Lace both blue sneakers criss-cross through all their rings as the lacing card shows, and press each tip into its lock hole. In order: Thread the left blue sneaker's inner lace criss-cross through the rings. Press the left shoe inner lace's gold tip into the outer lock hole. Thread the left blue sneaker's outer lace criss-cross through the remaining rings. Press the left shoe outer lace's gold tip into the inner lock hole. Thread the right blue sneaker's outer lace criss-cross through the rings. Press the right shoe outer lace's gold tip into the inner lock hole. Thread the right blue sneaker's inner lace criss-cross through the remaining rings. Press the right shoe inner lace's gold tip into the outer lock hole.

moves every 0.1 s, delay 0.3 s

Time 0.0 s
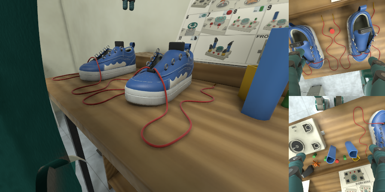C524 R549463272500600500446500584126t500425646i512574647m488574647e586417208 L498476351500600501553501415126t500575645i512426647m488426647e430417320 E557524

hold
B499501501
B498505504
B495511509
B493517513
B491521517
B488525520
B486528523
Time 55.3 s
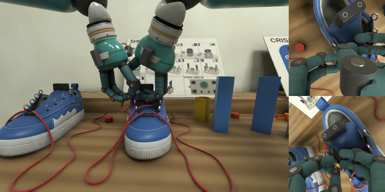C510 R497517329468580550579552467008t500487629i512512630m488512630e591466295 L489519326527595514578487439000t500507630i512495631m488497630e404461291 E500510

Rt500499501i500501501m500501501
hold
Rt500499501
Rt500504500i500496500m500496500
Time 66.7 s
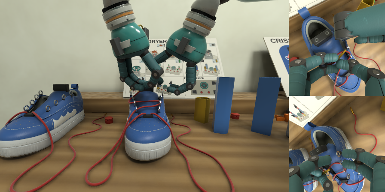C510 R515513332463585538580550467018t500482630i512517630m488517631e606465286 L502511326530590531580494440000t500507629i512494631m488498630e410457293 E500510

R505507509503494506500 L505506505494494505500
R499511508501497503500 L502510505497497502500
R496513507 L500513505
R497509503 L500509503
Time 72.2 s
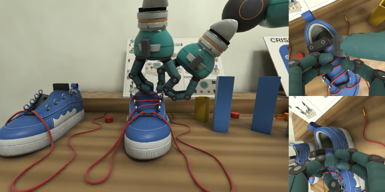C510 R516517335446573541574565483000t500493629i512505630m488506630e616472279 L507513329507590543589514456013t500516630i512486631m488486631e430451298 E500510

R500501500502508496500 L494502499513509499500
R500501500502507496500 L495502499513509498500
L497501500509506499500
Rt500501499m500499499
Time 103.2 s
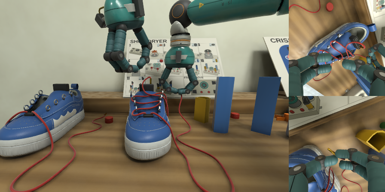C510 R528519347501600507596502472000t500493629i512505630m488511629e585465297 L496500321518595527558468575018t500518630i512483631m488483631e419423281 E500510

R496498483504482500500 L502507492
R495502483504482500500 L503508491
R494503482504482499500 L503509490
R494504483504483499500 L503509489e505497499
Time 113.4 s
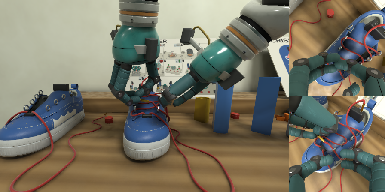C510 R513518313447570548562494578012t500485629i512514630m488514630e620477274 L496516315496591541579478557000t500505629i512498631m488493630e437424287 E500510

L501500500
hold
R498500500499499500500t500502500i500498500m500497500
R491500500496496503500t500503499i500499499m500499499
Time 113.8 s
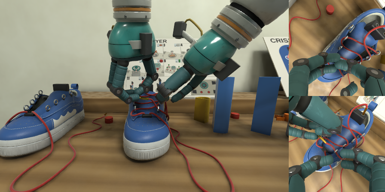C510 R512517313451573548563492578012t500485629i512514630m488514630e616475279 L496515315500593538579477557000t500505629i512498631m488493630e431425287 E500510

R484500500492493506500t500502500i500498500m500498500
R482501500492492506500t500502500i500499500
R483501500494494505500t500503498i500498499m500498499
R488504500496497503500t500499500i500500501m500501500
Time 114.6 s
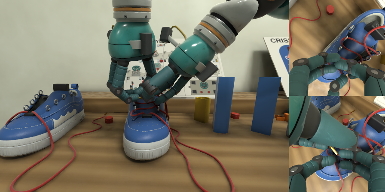C510 R503518312440573532553507584007t500488628i512512630m488512630e613477281 L496515315500593538579477557000t500505629i512498631m488493630e432425286 E500510

hold
R501499499
Rt500504500i500496500m500496500
R500500499t500505500i500495500m500495500
Rt500505500i500495500m500495500
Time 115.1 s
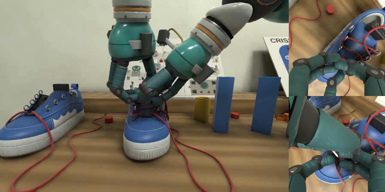C510 R502519313440573532554507584007t500487630i512512631m488512631e612478282 L496515315500593538579477557000t500505629i512498631m488493630e432425286 E500510

Rt500504500i500495500m500495500
Rt500504500i500495500m500495500
Rt500499499i500500499m500495500
Rt500501499i500498499m500497500
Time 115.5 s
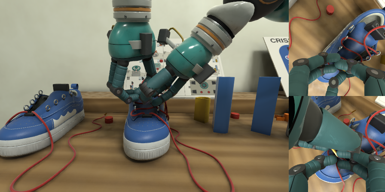C510 R503518312440573532554507584000t500492630i512507631m488507631e612478282 L496515315500593538579477557000t500505629i512498631m488493630e432425286 E500510

Rt500503498i500496498m500499499
Rt500506497i500495498m500498498
Ri500495497 Lt500498499i500503498
Lt500499500i500501500m500501500
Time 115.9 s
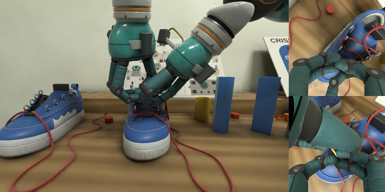C510 R503518312440573532554507584000t500492630i512506631m488503631e612478282 L496515315500593538579477557000t500505629i512498631m488493630e432425286 E500510

Lt500501500i500499500m500499500
Lt500502500i500498500m500498500
Lt500504500i500497500m500496500
Lt500505500i500496500m500495500
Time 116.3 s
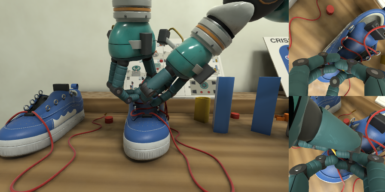C510 R503519312440573532554507584000t500494630i512506631m488503630e612478282 L496515315500593538579477557000t500505629i512497632m488493631e432425286 E500510

Lt500506500i500492499m500494500
Rt500503498i500496498m500499499
Rt500502499i500497499m500500499 Lm500499500
Li500498500m500502500
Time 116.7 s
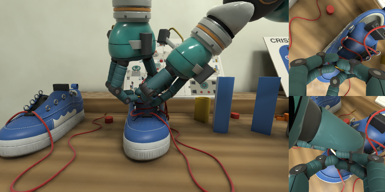C510 R503518312440573532554507584000t500494630i512506631m488503630e612478282 L496515315500593538579477557001t500509630i512494631m488489631e432425286 E500510

R501500500 Lt500504500i500496500m500498500
R506500501500500499500m500499500 L497500500500500499500t500506500i500495500m500496500
R510500502499500497500 L493499500501499497500t500505500m500496500
R506498504498501491500 L490500503504498493500
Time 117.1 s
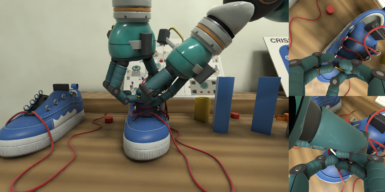C510 R503518312440573532554507584000t500494630i512506631m488503630e612478282 L496515315500593538579477557008t500513629i512488631m488487630e432425286 E500510

R499496505496501486500 L489500506506497488500
R495494506495501484500e472480521 L487501507506497485500
R496494506495502483500 L488501507506496484500
R496494506495502482500 L489500506507496484500
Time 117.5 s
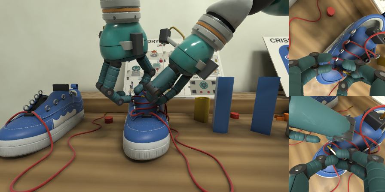C510 R505518313447579531555504584000t500494630i512506631m488503630e612476283 L493515316506591542575469558018t500518629i512484631m488483631e427426286 E500510

R496495506495502482500 L489501506507497485500e466515492
R496495507496502483500 L489501507507497485500
R496495506496501484500 L490501506506496485500
R497499506497501487500 L493504506505497488500
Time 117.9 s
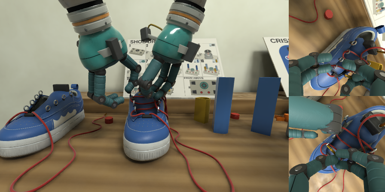C510 R504516316469592526557496582000t500494630i512506631m488503630e598468291 L488515319524583551562446557018t500518629i512483631m488483631e411431283 E500510

R498504506498501491500 L497508506504499492500
R500510506 L502511506502499496500
R500513506 L505513506
R500509504500500500500 L504509504
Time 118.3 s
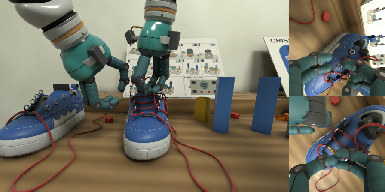C510 R503515319490597521556488582000t500494630i512506631m488503630e585462297 L485516322537572559548431555018t500518629i512483631m488483631e399439281 E500510

R500503501
hold
hold
R500501502501499499500
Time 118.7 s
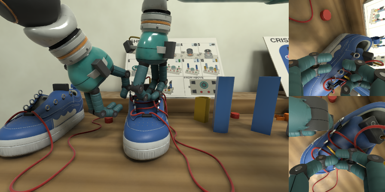C510 R503519321492598520556488582000t500494630i512506631m488503630e582464298 L486520324538571560546430554018t500518629i512483631m488483631e399444283 E500510

R499503503502497498500
R498503503503496498500
R498503503503496499500
R499502502502497499500 L503500499499498500500e507497503
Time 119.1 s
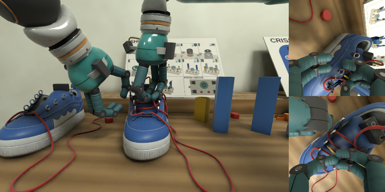C510 R503519321493598521555486582000t500494630i512506631m488503630e582464298 L486520324538571560546430554018t500518629i512483631m488483631e399445283 E500510

L505500498498496500500t500495500i500504500m500504500e511495505
R498500499 L506499497499496500500t500494500i500505500m500505500
R495501499 L505498496i500505500m500505500
R493501499 L504498496t500500499i500501500m500501500
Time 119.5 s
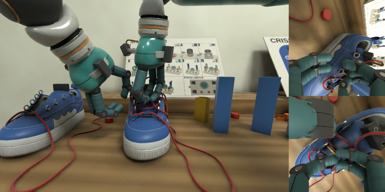C510 R503520322494597524551482584000t500494630i512506631m488503630e581464298 L487520324537571560545430556018t500518629i512483631m488483631e400444284 E500510

R493502499 L503499498t500498499i500502499m500502499
R493502498 L503501500t500501500i500501500m500501500
R493501499 L503502501t500499499i500502499m500502499
R495501500 L504502502t500499501i500501501m500501501
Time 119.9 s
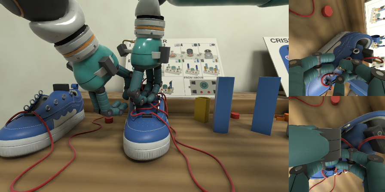C510 R500521322494597524551482584000t500494630i512506631m488503630e579464299 L489520322535571561543430557009t500513629i512488631m488487631e403443285 E500510

L504502502t500499500i500501500m500501500
Lt500497499i500502499m500502499
Lt500500501i500499500m500501500
Li500499500m500500501
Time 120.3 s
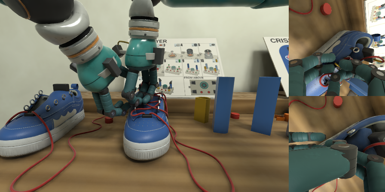C510 R498521321494597524551482584000t500494630i512506631m488503630e576465299 L491520323535571561543430557006t500512629i512489631m488489630e404444286 E500510

Lt500501501m500499501
Lt500496500i500504500m500504500
Lt500495500m500505500
Lt500495500i500505500m500505500
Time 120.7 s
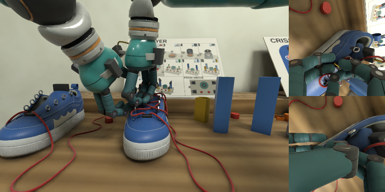C510 R498522321494597524551482584000t500494630i512506631m488503630e576465299 L491520323535571561543430557005t500512630i512489630m488490631e405444287 E500510

Lt500501500i500500501m500501500
Lt500499499i500501500m500502499
Lt500498498i500501499m500502498
Lt500498499
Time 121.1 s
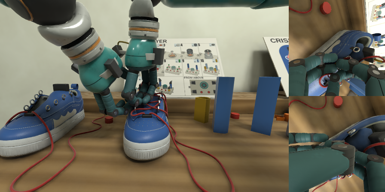C510 R498522321494597524551482584000t500494630i512506631m488503630e576465299 L491520323535571561543430557000t500507630i512493630m488494631e405444287 E500510

Lm500501499
hold
hold
Rt500500499i500499499m500501500
